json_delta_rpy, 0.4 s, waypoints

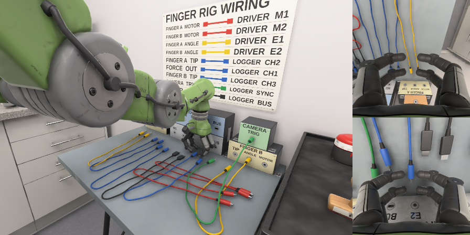R 626 -63 6, 0 0 -100, 4 100 0, 21, tips 19 -19 131, 18 18 130, -18 17 130, -18 -18 131. L 473 217 132, 0 0 -100, 0 100 0, 20, tips 18 18 131, 18 -18 131, -18 -18 131, -18 18 131. Base. Camera 86 -402 370, 73 61 -32, 65 -76 1

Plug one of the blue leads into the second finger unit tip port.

{"right": {"position": {"x": -47.6, "y": 1.4, "z": 16.2}, "rotation": {"roll": -0.5, "pitch": 0.0, "yaw": -0.5}, "thumb": {"thumb_x": 0.0, "thumb_y": 0.0, "thumb_z": -0.1}, "index": {"index_x": 0.0, "index_y": 0.0, "index_z": 0.1}, "middle": {"middle_x": 0.0, "middle_y": 0.1, "middle_z": -0.1}, "ring": {"ring_x": 0.0, "ring_y": 0.2, "ring_z": -0.3}}, "left": {"position": {"x": -0.7, "y": -0.1, "z": 0.4}, "thumb": {"thumb_x": 0.0, "thumb_y": 0.0, "thumb_z": 0.1}, "index": {"index_x": 0.0, "index_y": 0.5, "index_z": -0.1}, "middle": {"middle_x": 0.0, "middle_y": 0.5, "middle_z": -0.1}, "ring": {"ring_x": 0.0, "ring_y": -0.5, "ring_z": -0.1}}, "base": {"forward": 0.2, "left": 0.0, "turn_left": 0.0}}
